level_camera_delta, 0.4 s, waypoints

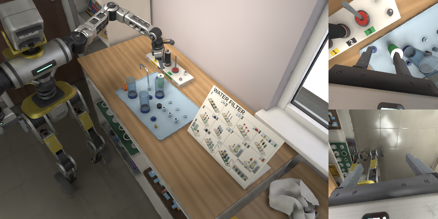R -608 813 582, 0 100 0, -67 0 -74, 110. L -9 962 1245, 20 98 -3, -9 -1 -100, 54. Base. Camera 1111, 0 74 67, 100 0 0

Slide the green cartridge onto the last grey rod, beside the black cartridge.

R500500500 L489520451500520492504 B500500500
